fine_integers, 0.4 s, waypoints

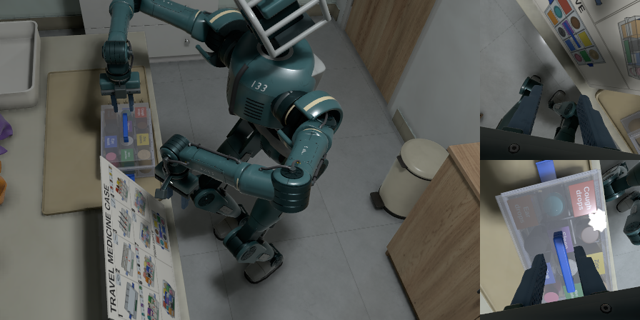R 404 -219 963, 0 0 -100, -91 41 0, 35. L 421 134 923, 0 0 -100, 34 -94 0, 44. Base. Camera 778 780 2008, -42 -48 -77, -82 57 9
40430,-21919,96263,17002,-26396,40,3499,42120,13361,92287,30920,5500,2,4363,0,0,0

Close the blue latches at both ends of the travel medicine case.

36498,-30623,95520,17003,-26411,-67,4443,40822,8756,91624,29833,9875,-8,4363,54,16,-4
